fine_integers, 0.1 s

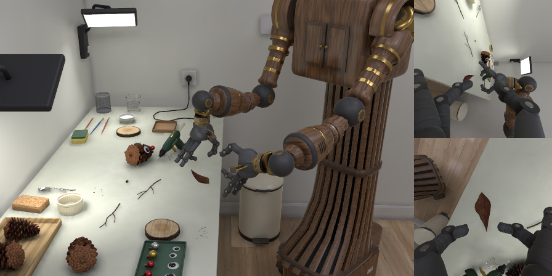R 564 -229 91, 0 -1 -100, 99 -17 0, 47, tips 0 -33 129, 23 103 129, 0 32 131, -23 99 133. L 676 7 194, 5 -95 -31, -16 -31 94, 38, tips 0 29 145, 23 -102 129, 0 -27 147, -23 -102 129. Camera 1637 986 860, -62 -68 -39, -74 67 0
56378,-22922,9116,23979,20220,-59,4746,0,-3330,12875,2303,10257,12899,0,3185,13069,-2303,9870,13259,67569,748,19389,18839,-1136,1548,3751,0,2857,14479,2303,-10232,12950,0,-2663,14665,-2303,-10232,12950

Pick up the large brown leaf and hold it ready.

56374,-22960,7466,23956,20232,-39,4785,0,-3307,12891,2303,10252,12870,0,3216,13077,-2303,10320,12879,67532,744,17796,18839,-1138,1536,3776,0,2817,14470,2303,-10173,12908,0,-2701,14673,-2303,-10173,12908
